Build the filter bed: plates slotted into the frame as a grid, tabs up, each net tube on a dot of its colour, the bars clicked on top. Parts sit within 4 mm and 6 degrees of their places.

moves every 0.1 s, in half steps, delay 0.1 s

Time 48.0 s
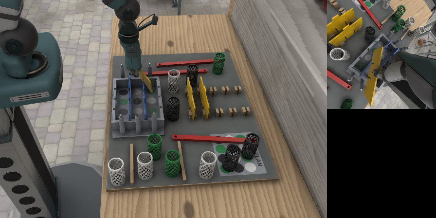C545 R481667469494580560506560420000t532548620i519554609m506544575e419543451

R501500494501478498500
R501500494499476497500
R499500493500476496500
R499500493499476497500
R501500494499474497500
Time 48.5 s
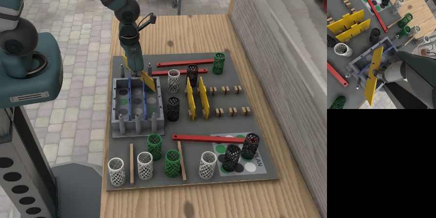C545 R480667468485580558522560423000t532548620i519554609m506544575e419543450

R502500496499474497500
R500500496499474497500
R500500496499476497500
R501500494499476497500
R502500496499476497500
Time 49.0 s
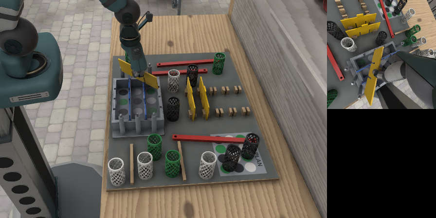C545 R480668466473581553541559431000t532548620i519554609m506544575e419543450

R502500496499474497500
R502500496499474497500
R502500496499476497500
R501500498499476497500
R501500498499474497500
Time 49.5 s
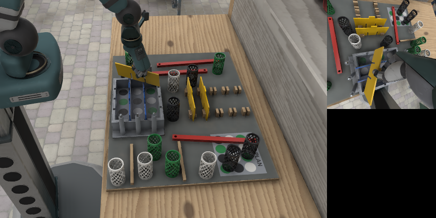C545 R480668465464582544558557442000t532548620i519554609m506544575e420543450

R501498498499474497500
R503498499499476497500
R503500499499476497500
R501500498499474497500
R500500500499474497500
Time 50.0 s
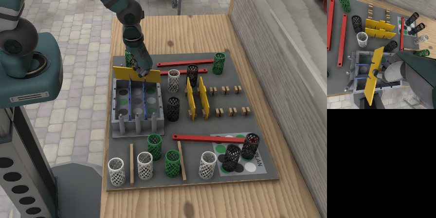C545 R480668464456583534571555456000t532548620i519554609m506544575e421543450

R502500501499480497500
R502500501498486499500
R500498500500492500500
hold
hold
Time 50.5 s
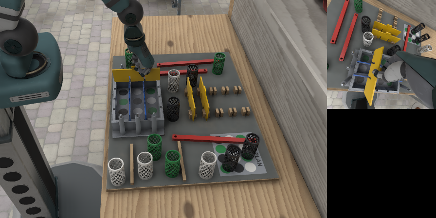C545 R480668464453584525578553468000t532548620i519554609m506544575e421543450

hold
R500502500500500500500
R500502500500498500500
R500502500499498502500
R501504498499498502500
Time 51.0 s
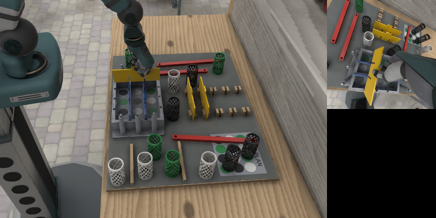C545 R480668464452584525579553469000t532548620i519554609m506544575e421543450

R501506498499496502500
R500506500
R500506500499498502500
R500508500
R500510500
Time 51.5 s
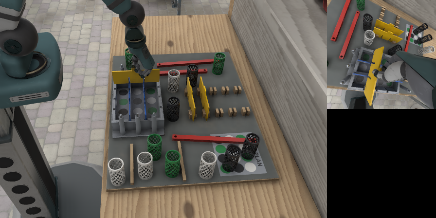C545 R480670464450584523578555471000t532548620i519554609m506544575e423544450

R500512500
R500510500
R500510500
R500510500
R500512500
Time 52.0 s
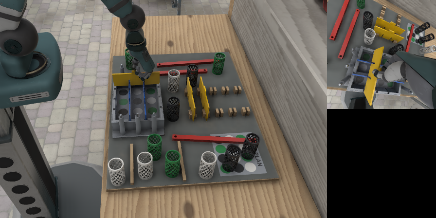C545 R480673464450584523578555471000t532548620i519554609m506544575e426545451

R500512500
R500510500
R500510500
R500510500
R500510500
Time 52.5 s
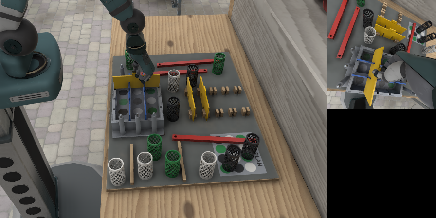C545 R480676464450584523578555471000t532549620i519554609m506544575e428546451

R500508504
R499506506500498500500
R500504509500496500500
R501502512500496500500
R501502512500496500500
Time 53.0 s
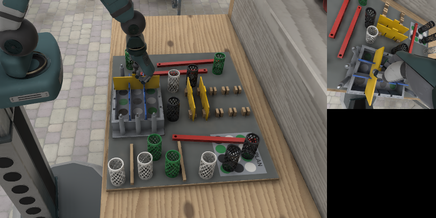C545 R480677465450583522579555472000t533549620i519554609m506544575e430547451

R501502512500496500500
R499504511
R500506509500498500500
R499508506
R500510504
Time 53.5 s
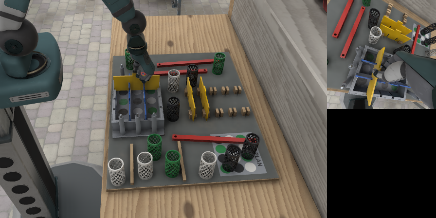C545 R480679467449583521579555474000t534549620i519554609m506544575e431547453

R499510502
R500510500
R499512502
R501512503
R501512503
